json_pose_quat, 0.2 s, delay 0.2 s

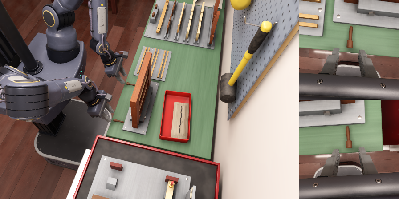R 384 -122 49, 41 1 -91, 3 -100 0, 36. L 381 98 49, 40 2 -91, 3 -100 -1, 36. Base. Camera 650 -566 972, -10 52 -85, 97 23 3
{"right": {"position": [0.384, -0.122, 0.049], "rotation": [0.004, -0.977, -0.015, -0.211], "gripper": 0.036}, "left": {"position": [0.381, 0.098, 0.049], "rotation": [0.006, -0.978, -0.013, -0.207], "gripper": 0.036}, "base": [0.000, 0.000, 0.000]}

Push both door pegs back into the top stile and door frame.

{"right": {"position": [0.390, -0.122, 0.033], "gripper": 0.026}, "left": {"position": [0.389, 0.097, 0.034], "rotation": [0.003, -0.978, -0.013, -0.209], "gripper": 0.026}}
